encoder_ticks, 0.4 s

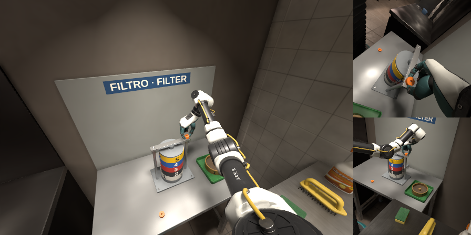R joints 52 43 57 67 -112 -79, 495 -489 297, 0 0 -100, 33 95 0, 9, tips 13 30 123, 22 64 124, 7 44 71, -10 40 63, -21 40 57. Torso joints 444. Base. Camera 64 -63 790, 66 -54 -52, -63 -78 0
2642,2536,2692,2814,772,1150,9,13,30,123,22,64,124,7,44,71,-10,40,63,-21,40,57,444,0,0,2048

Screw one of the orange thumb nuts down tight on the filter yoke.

2640,2538,2692,2818,774,1153,0,21,63,109,21,32,109,7,44,66,-10,41,59,-20,40,54,444,0,0,2048
